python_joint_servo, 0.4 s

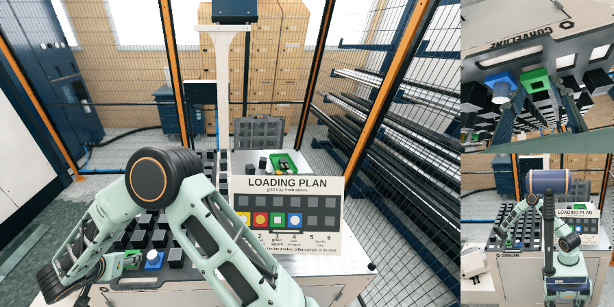R joints -42 53 37 100 -85 59 130, 371 470 51, 57 -1 -82, 2 100 0, 54. Torso joints 449. Base. Camera 9 131 707, 84 -4 -54, -5 -100 0
arm.servo_j([-0.735, 0.921, 0.641, 1.749, -1.486, 1.033, 2.266])
arm.gripper.move(0.054)
torso.move(0.449)
base.move(0.000, 0.000, 0.000)

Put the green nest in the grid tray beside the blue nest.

arm.servo_j([-0.743, 0.930, 0.629, 1.758, -1.507, 1.030, 2.292])
arm.gripper.move(0.045)
